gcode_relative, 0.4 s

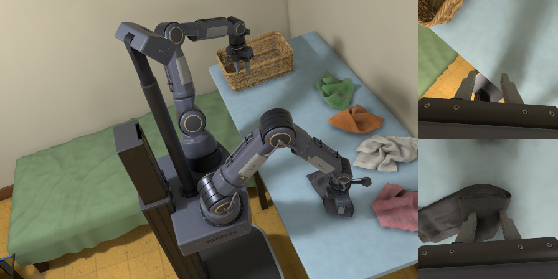R 464 -257 838, 2 12 -99, -24 -96 -13, 40. L 355 429 1039, 0 -1 -100, 65 -76 0, 44. Base. Camera 40 -1160 2201, 4 73 -68, 94 -25 -22

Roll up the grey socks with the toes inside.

T1 G91 G1 X0.3 Y-0.8 Z-11.2
